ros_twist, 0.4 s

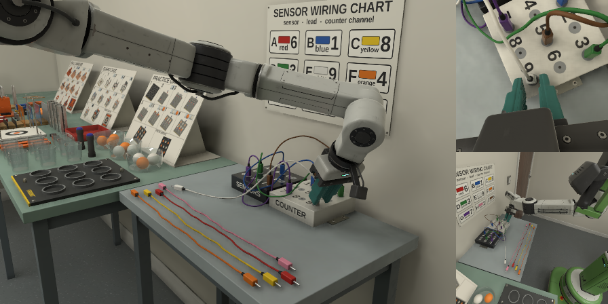R 908 -75 68, 9 53 -84, 98 -18 0, 21. Base. Camera 289 -680 418, 50 82 -28, 85 -52 0

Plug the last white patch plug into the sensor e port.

twist: {linear: {x: -0.007, y: -0.005, z: 0.051}, angular: {x: 0.00, y: 0.00, z: -0.02}}
gripper: {position: 0.021}
cmd_vel: {linear: {x: 0.000, y: 0.000}, angular: {z: 0.000}}
